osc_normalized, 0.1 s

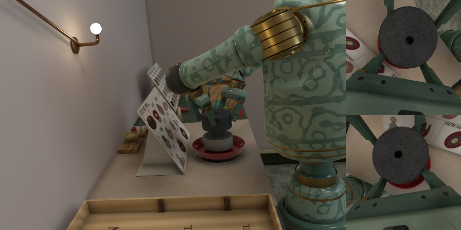R 387 -179 161, 22 40 -89, 86 -50 -2, 95. L 439 -92 165, -16 -26 -95, -87 49 1, 96. Base. Camera -172 1045 603, 54 -79 -30, -84 -53 -10

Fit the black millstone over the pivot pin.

[-0.003, 0.002, -0.025, 0.016, 0.003, -0.005, -0.68, -0.001, -0.005, -0.024, 0.006, 0.000, -0.005, -0.67, 0.000, 0.000, 0.000]
